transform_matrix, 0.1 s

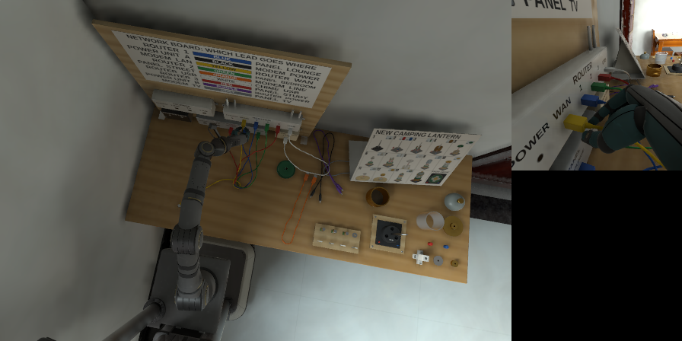R 705 -57 196, 76 -1 -65, -2 -100 0, 2, tips 12 28 104, 13 49 104, 5 37 58. Base. Camera 322 -166 1356, 19 2 -98, 18 -98 1
matrix: 0.649 -0.015 0.760 0.705 -0.008 -1.000 -0.014 -0.057 0.760 0.003 -0.649 0.196; gripper: 0.002; thumb: 0.012 0.028 0.104; index: 0.013 0.049 0.104; middle: 0.005 0.037 0.058
base: 0.000 0.000 0.000

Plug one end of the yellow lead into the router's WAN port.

matrix: 0.650 -0.015 0.760 0.680 -0.007 -1.000 -0.014 -0.058 0.760 0.003 -0.650 0.207; gripper: 0.018; thumb: 0.013 0.019 0.104; index: 0.013 0.060 0.105; middle: 0.005 0.037 0.060
